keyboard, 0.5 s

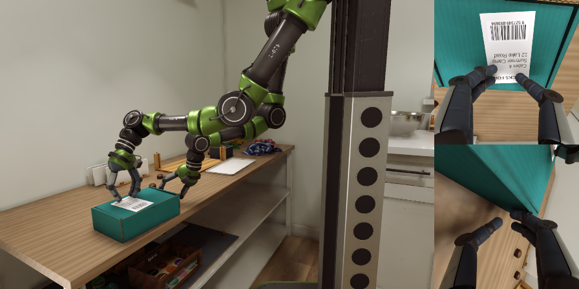R -207 364 966, -78 63 -4, -63 -78 -4, 12, tips 0 -15 145, 12 14 147, -12 14 146. L -309 313 834, 0 100 0, -61 0 -79, 32, tips 0 24 146, 12 -24 147, -12 -27 148. Base. Camera 407, -1 18 98, 100 3 0

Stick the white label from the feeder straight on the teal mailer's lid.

L> r1 x3 thumb 0 0 -1 index 0 2 -1 middle 0 5 -1
